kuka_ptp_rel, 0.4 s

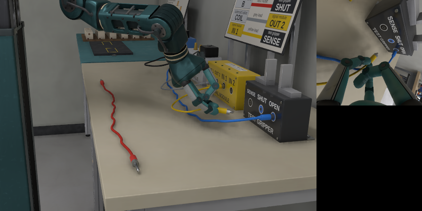R joints 46 -2 91 30 -86 20, 405 -220 869, 57 -34 -75, 7 -88 46, 11, tips 0 -4 146, -19 -11 99, -14 8 152. Torso joints 821. Base. Camera 65 -1067 1145, 21 93 -29, 98 -22 1

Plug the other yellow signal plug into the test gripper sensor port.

PTP_REL {A1 3.03, A2 2.77, A3 -2.13, A4 -1.16, A5 -9.70, A6 -16.58}
GRIP(0.0)
